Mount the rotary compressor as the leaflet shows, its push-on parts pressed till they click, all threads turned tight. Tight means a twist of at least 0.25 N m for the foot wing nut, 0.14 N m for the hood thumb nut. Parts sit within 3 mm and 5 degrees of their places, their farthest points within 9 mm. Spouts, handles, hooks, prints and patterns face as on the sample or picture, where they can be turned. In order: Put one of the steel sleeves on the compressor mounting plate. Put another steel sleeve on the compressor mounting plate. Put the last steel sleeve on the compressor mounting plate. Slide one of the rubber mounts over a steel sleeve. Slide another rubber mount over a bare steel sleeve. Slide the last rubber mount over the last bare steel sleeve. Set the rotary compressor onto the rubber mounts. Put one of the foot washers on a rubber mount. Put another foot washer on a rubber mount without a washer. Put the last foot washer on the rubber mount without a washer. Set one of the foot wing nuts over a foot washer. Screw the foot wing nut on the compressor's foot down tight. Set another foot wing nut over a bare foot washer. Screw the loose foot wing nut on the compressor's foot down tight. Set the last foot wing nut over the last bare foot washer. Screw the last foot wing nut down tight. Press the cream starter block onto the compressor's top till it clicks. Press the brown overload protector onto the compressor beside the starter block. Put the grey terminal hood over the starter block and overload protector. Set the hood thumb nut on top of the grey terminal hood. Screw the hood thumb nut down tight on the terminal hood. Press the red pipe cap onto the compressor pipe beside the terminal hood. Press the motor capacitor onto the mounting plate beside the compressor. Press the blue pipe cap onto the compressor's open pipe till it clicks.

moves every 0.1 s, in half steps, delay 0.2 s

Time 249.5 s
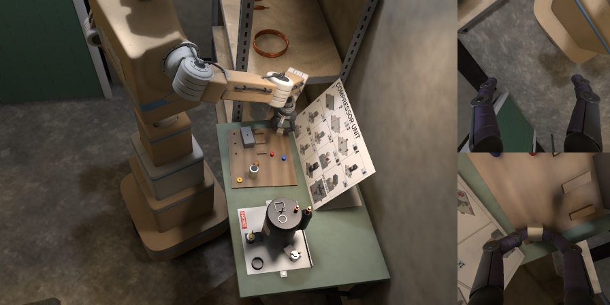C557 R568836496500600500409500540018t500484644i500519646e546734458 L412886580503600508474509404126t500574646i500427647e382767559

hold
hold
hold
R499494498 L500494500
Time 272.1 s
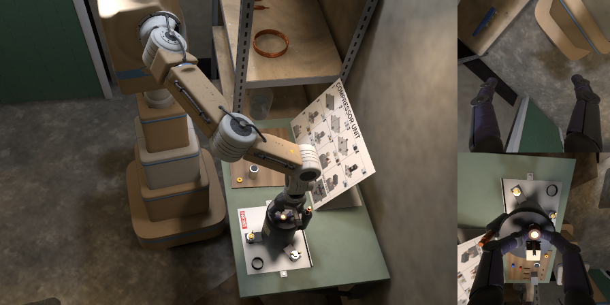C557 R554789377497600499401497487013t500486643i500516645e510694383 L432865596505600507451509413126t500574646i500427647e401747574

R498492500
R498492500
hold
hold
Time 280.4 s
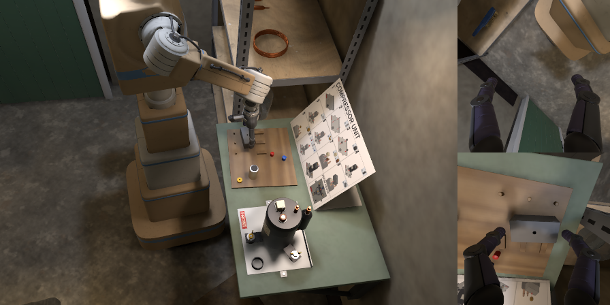C557 R533834487500600500481500598098t500442646i500557646e526723452 L432864596505600507451509413126t500574646i500427647e400747574

hold
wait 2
Rt500506499i500494500
hold
Rt500504500i500494500
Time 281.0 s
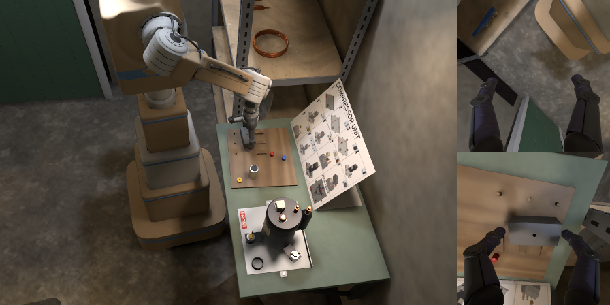C557 R533835487500600500481500598096t500444646i500556646e525723452 L432864596505600507451509413126t500574646i500427647e400747574

Rt500501500i500494500
Rt500501500i500494500
Rt500502500i500494500
Rt500503500i500494500
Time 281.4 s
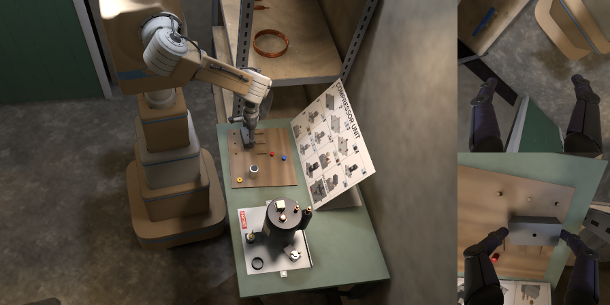C557 R533835487500600500481500598085t500448646i500549646e525723452 L432864596505600507451509413126t500574646i500427647e400747574

Rt500500501i500498500
Rt500509500i500486499
Rt500519499i500473497
Rt500525498i500465494
Rt500524498
R498492500t500527497i500464493
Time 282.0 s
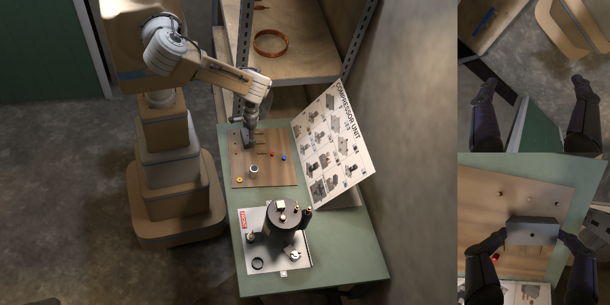C557 R533835487500600500481500598078t500450646i500544646e525723452 L432864596505600507451509413126t500574646i500427647e400747574

R499480498e511484497
R499464489e521472483
R503450474e528464462
R507440450500502500500e533456442
R510434428
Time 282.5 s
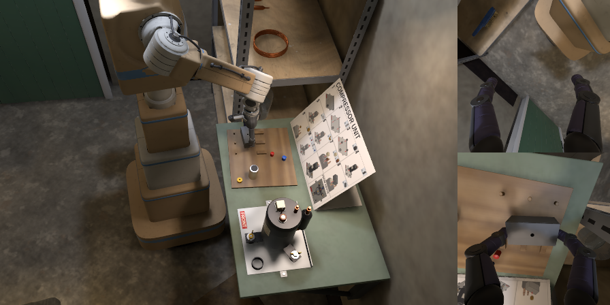C557 R533830486500600500481500598078t500451646i500545646e529718448 L432864596505600507451509413126t500574646i500427647e400747574

R512432412
R512436404500502500500
R515440403
R514442405498502501500
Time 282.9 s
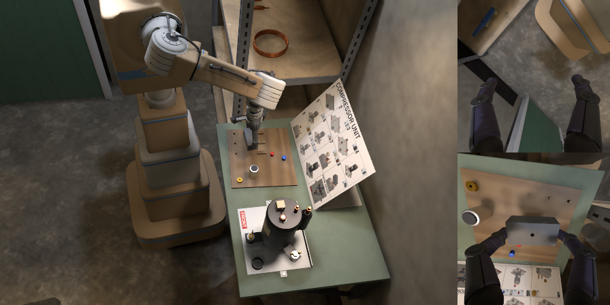C557 R535817470501600500482500598078t500451646i500545646e534707428 L432864596505600507451509413126t500574646i500427647e400747574

R513442402
R512444404500502502500e479444414
R512444404e468448413
R512442404e454462412
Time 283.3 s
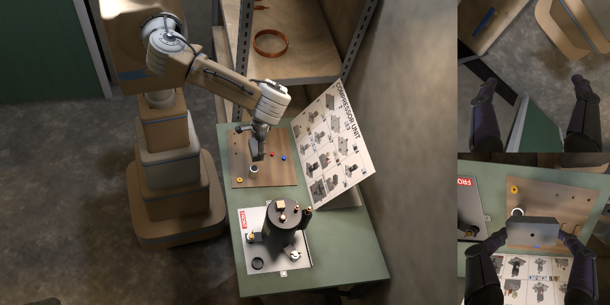C557 R538805450501600500484500599078t500451646i500545646e531695409 L432864595505600507451509413126t500574646i500427647e400747574

R512440404
R514438406498502500500
R515438409
R515438411498502501500
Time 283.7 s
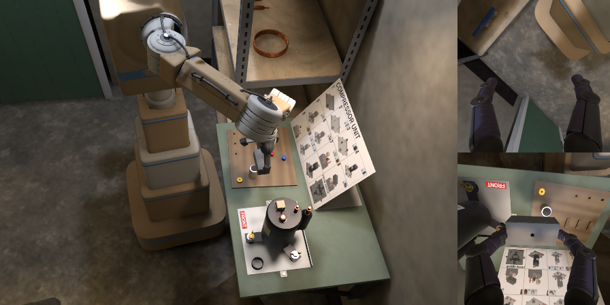C557 R542791426501600500485500599078t500451646i500545646e520687390 L432864595505600508451509413126t500574646i500427647e400747574

R515436411
R515434409498502500500
R515442409498502500500
R517448409498502500500
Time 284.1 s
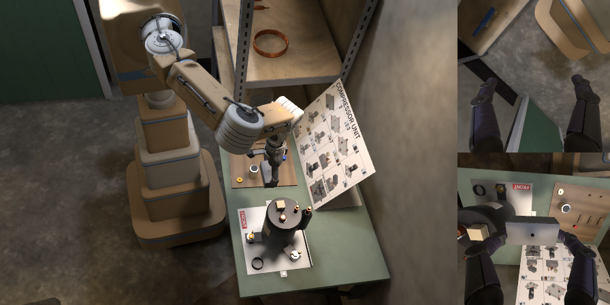C557 R546778407500600500486500599078t500451646i500545646e508682380 L432864595505600508451509413126t500574646i500427647e400747574

R519462416
R521476425
R521490435
R519500449500502500500
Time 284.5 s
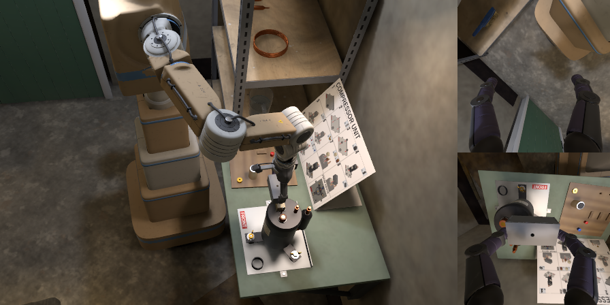C557 R550770389501600500486500599078t500451646i500545646e502681376 L432864595505600508451509413126t500574646i500427647e400747574

R512502470
R503500486
hold
hold
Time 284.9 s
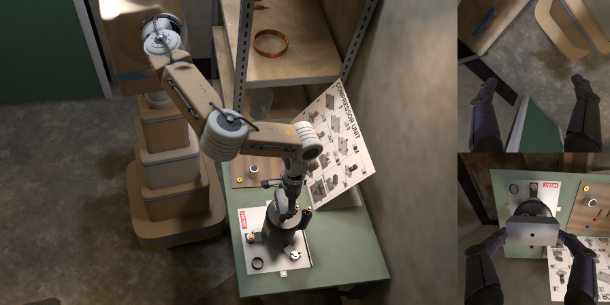C557 R553771381500600501487499599078t500451646i500545646e504681377 L432864595505600508451509413126t500574646i500427647e400747574

hold
hold
hold
R497496505
hold
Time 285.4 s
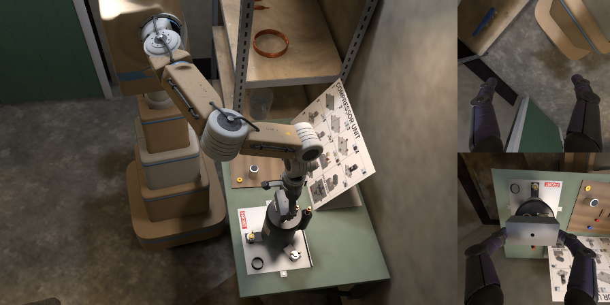C557 R553771381500600500487500599078t500451646i500545646e504681377 L432864595505600508451509413126t500574646i500427647e400747574

hold
hold
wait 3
R497512505
R498528508
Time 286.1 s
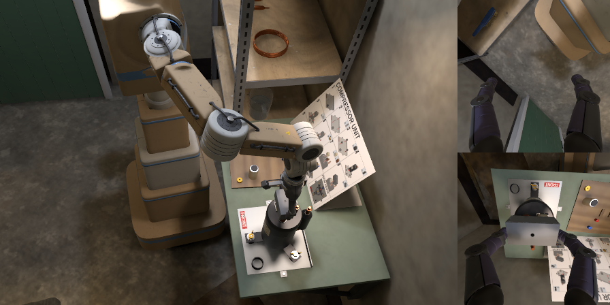C557 R553771381500600500487500599078t500451646i500545646e504681377 L432864595505600508451509413126t500574646i500427647e400747574

R499530506
R497520503e505500503
R498512501
R498506501
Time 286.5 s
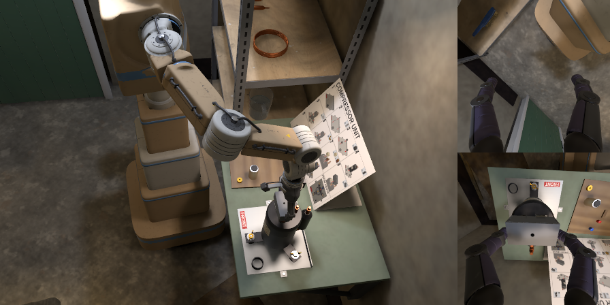C557 R553777382500600500487500599078t500451646i500545646e506682378 L432864595505600508451509413126t500574646i500427647e400747574

R498506501
R498504501
hold
hold
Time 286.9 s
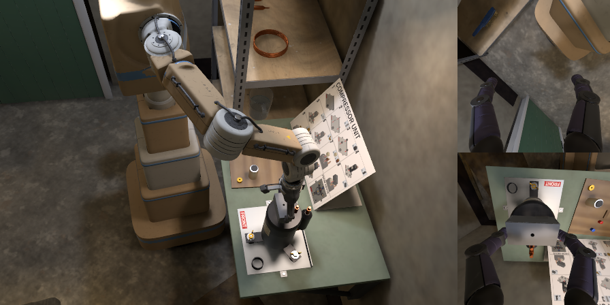C557 R553779382500600500487500599078t500451646i500545646e506682379 L432864595505600508451509413126t500574646i500427647e400747574

hold
R498504501
R498512501
R495516503
R495514503
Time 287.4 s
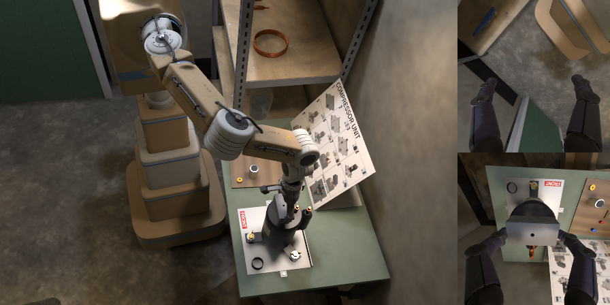C557 R553781382500600500487500599078t500451646i500545646e507683379 L432864595505600508451509413126t500574646i500427647e400747574

R498514501
R498512501
R498506501
hold
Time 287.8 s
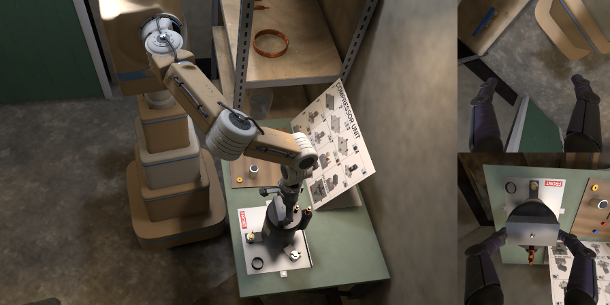C557 R553785382500600500487500599078t500451646i500545646e508684380 L432864595505600508451509413126t500574646i500427647e400747574

hold
Rt500513499i500481498
R498496501t500501500i500500501
R498494501t500498500i500502500
R498492501t500496500i500504500
R498484501t500492500i500509500
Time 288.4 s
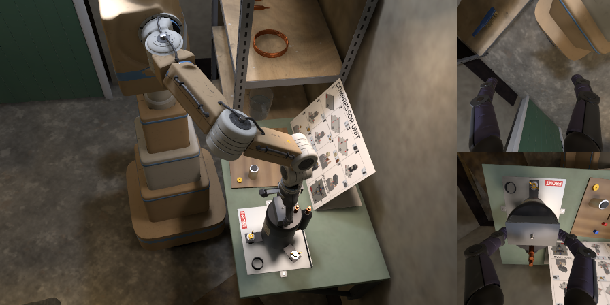C557 R553785382500600500487500599082t500449646i500547647e508684380 L432864595505600508451509413126t500574646i500427647e400747574

R498476501i500509500
R496472501t500498500i500506500
R496472501
Rt500502500
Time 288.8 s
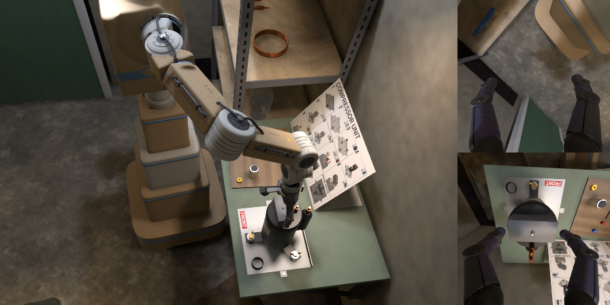C557 R553781382500600500487500599097t500442646i500555647e507683379 L432864595505600508451509413126t500574646i500427647e400747574

R498492501
hold
hold
R478484515500494500500t500506500i500495500
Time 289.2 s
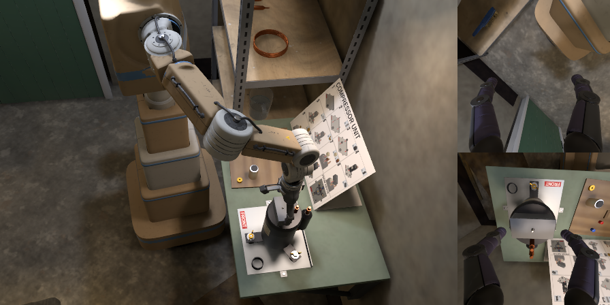C557 R553779382500600500487500599095t500444646i500556647e506683379 L432864595505600508451509413126t500574646i500427647e400747574

R455480532500488500500t500512500i500489500
R434500547498484500500i500489500
R429530560498482501500t500507500i500489500
R435554570500480502500t500504500i500489500
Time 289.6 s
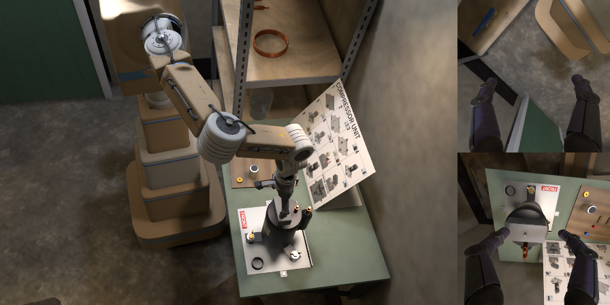C557 R545778387501600499480501598077t500454646i500547647e500683375 L432864595505600508451509413126t500574646i500427647e400747574

R451564572500478500500t500504500i500488500
R464572575502480500500t500505500i500488500
R474574576502480500500t500511500i500488500
R479578575502482500500t500512500i500494500
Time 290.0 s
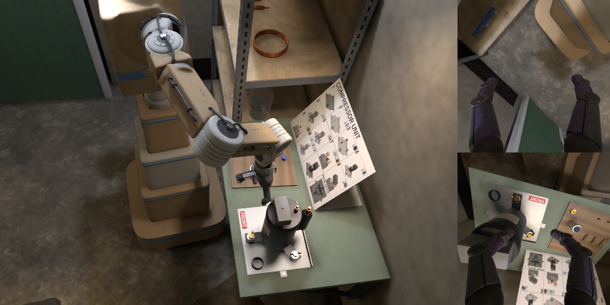C557 R534792403500600498465502594058t500459646i500534647e504686377 L432864595505600508451509413126t500574646i500427647e400747574

R481580574502482500500t500512500i500495500e550552546
R480580571502482499500t500504499i500490498e543560550
R476582570502482499500t500516495i500472490
R474580568500484498500t500507499i500491498
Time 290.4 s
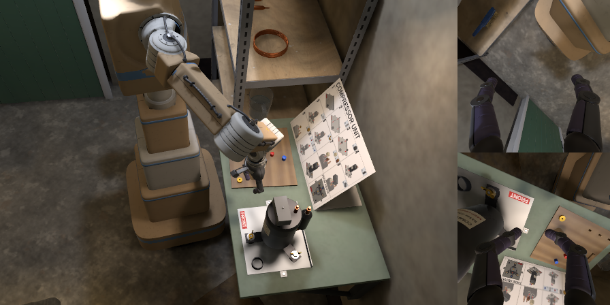C557 R531810418500600499453501588035t500473646i500525647e515697387 L432864595505600508451509413126t500574646i500427647e400747574

R476574562500486498500t500499501i500509502
R477564556502486499500t500493503
R479554548502488499500
R484544539500490498500i500504501
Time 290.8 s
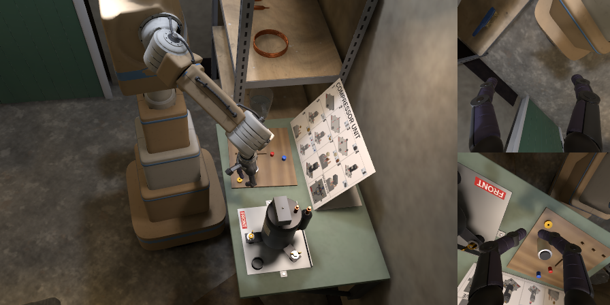C557 R526826431500600500443500582028t500476645i500521646e521710400 L432864595505600508451509413126t500574646i500427647e400747574

R488532530500492500500
R494516517
hold
hold
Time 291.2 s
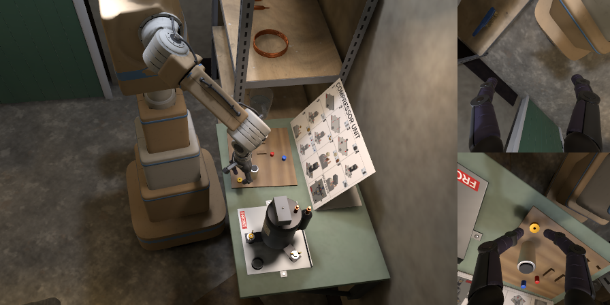C557 R524834438500600500439500579034t500475646i500525647e521717407 L432864595505600507451509413126t500574646i500427647e400747574

hold
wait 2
R500498498
hold
hold
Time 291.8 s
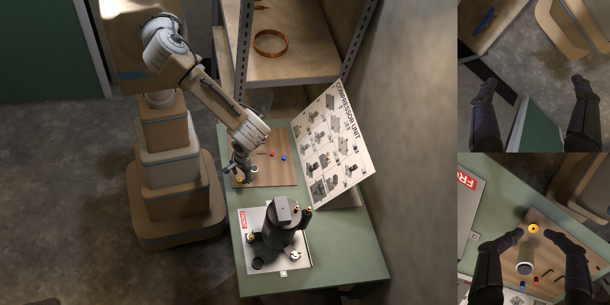C557 R524834438500600500439500579034t500475646i500525647e521717407 L432864595505600508451509413126t500574646i500427647e400747574

hold
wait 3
R498510501
R500522502
R500522502
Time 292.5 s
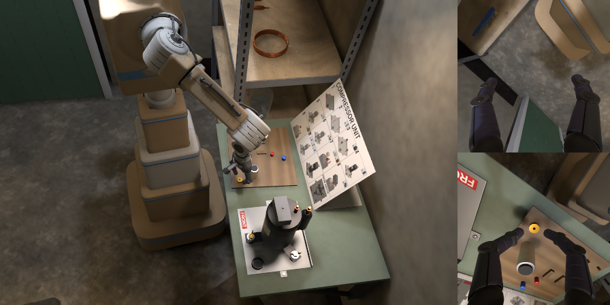C557 R524834437500600500439500579034t500475646i500525647e521718407 L432864595505600508451509413126t500574646i500427647e400747574

R498516501
R498508501
hold
hold
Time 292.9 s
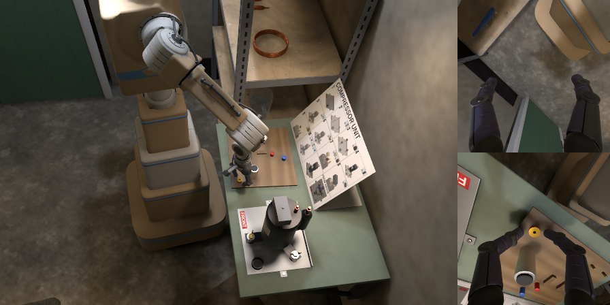C557 R524839438500600500439500579034t500475646i500525647e520720410 L432864595505600508451509413126t500574646i500427647e400747574

Rt500505500i500495500
hold
Rt500505500i500495500
Rt500505500i500495500
Rt500505500i500495500
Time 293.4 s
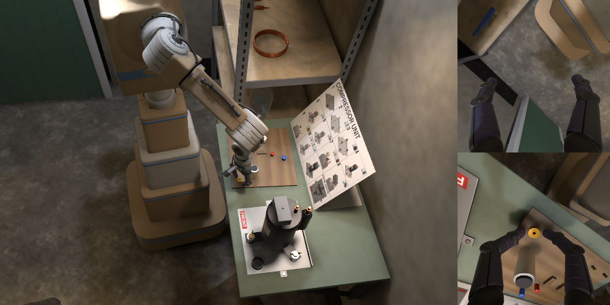C557 R524839438500600500439500579025t500479646i500521647e520720410 L432864595505600508451509413126t500574646i500427647e400747574

Rt500505500i500495500
Rt500501500i500499500
Rt500506497i500491496
Rt500512495i500482492
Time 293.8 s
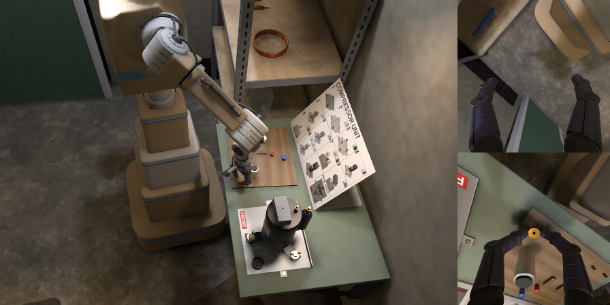C557 R524839438500600500439500579018t500483647i500518647e520720410 L432864595505600508451509413126t500574646i500427647e400747574

Rt500516493i500476489
R498496501
R498486501t500516493e506490500
R499472498499498498500e511478490
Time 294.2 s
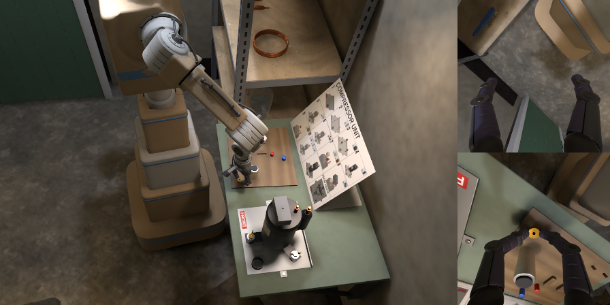C557 R524839438500600500439500579014t500485646i500515646e520720410 L432864595505600508451509413126t500574646i500427647e400747574

R502454490498488500500e506466475
R507438481500474500500e500458459
R517424467500456500500e499444448
R522422456500442500500
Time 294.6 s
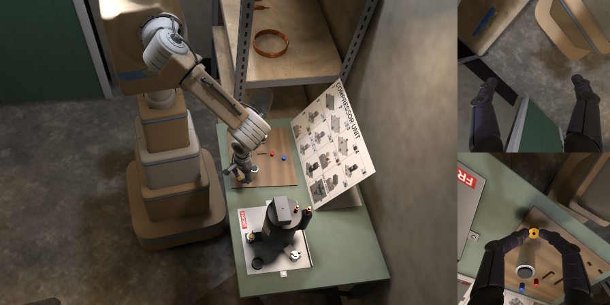C557 R525832436500600500434500575014t500485646i500515646e522714404 L432864595505600507451509413126t500574646i500427647e401747574

R525420449500432502500e487436445
R528420447500426500500e478440447
R528420445500426500500
R528422445500428500500
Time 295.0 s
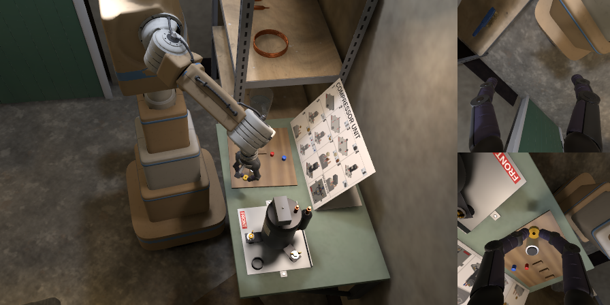C557 R530816427501600500408500540014t500485646i500515646e519700392 L432864595505600508451509413126t500574646i500427647e400747574

R529420443498426500500e464454456
R529420443498426500500
R529420441498426501500
R529422441498426501500
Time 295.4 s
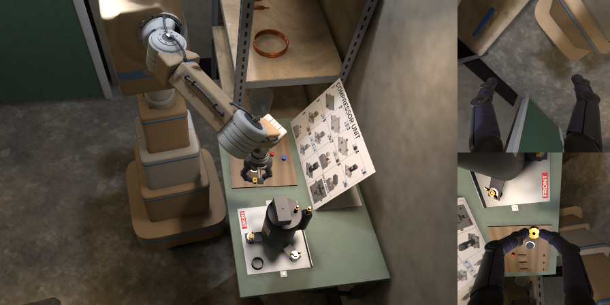C557 R536799415501600500401501486014t500485646i500515646e511689383 L432864595505600508451509413126t500574646i500427647e400747574

R530424440498424500500
R530428440500424500500
R530434438498424500500
R530442438498426500500
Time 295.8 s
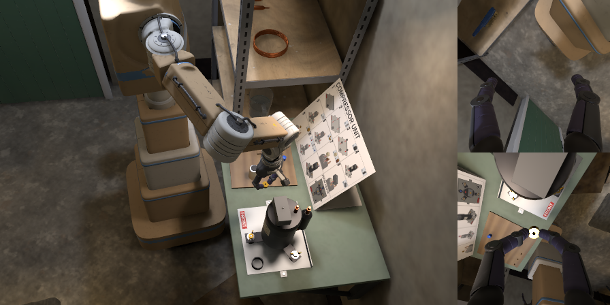C557 R543783401501600500422501437014t500485646i500515646e504683377 L432864595505600508451509413126t500574646i500427647e400747574

R530450440498430500500
R525460442498436501500
R521472450498446501500
R516480461498460500500
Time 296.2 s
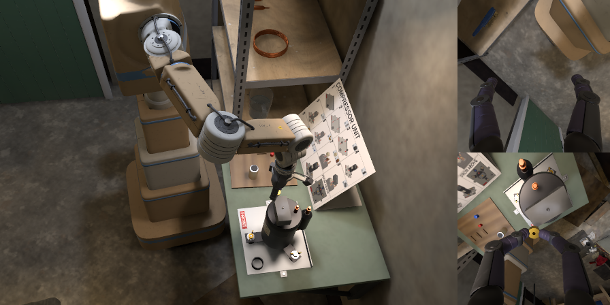C557 R550772388501600501463501407014t500485646i500515646e502681376 L432864595505600508451509413126t500574646i500427647e400747574

R507488479498478500500
R501494494498492500500
hold
hold
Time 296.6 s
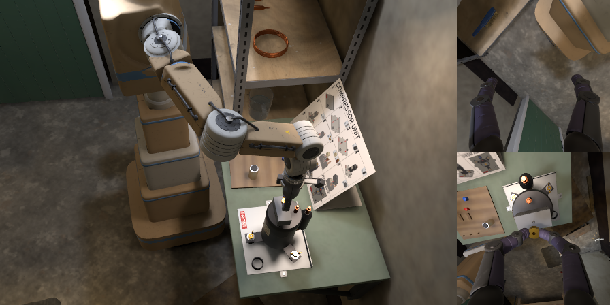C557 R553769381500600500487500401014t500485646i500515646e504680377 L432864595505600508451509413126t500574646i500427647e400747574

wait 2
R495496503
hold
R497496503
hold
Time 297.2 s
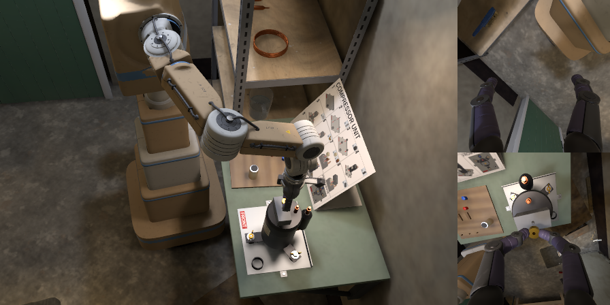C557 R553769381500600500487500401014t500485646i500515646e503681377 L432864595505600508451509413126t500574646i500427647e400747574

hold
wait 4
R498514501
R497530503
R497532503500500498500
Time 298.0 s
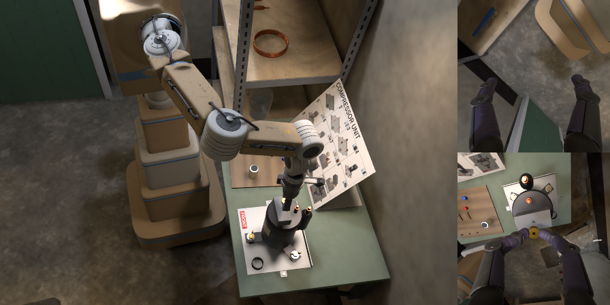C557 R553770381500600500487500401014t500485646i500515646e504681377 L432864595505600508451509413126t500574646i500427647e400747574

R498522501
R496514501
R498508501
R498506501
